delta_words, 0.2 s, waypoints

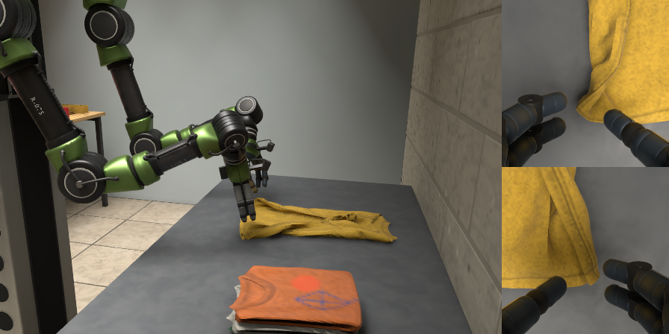R -6 398 1026, 21 98 -6, 9 -8 -99, 29, tips 0 -24 146, 12 23 147, -12 23 146. L 25 398 1262, 26 97 -3, -43 9 -90, 30, tips 0 24 146, 12 -23 147, -12 -23 146. Base. Camera 1268, 0 26 97, 100 -1 0

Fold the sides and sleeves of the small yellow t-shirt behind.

R down 6 near 1 close 1t500500499i500499499m500500500 L down 6 close 2t500499500i500501500m500500500
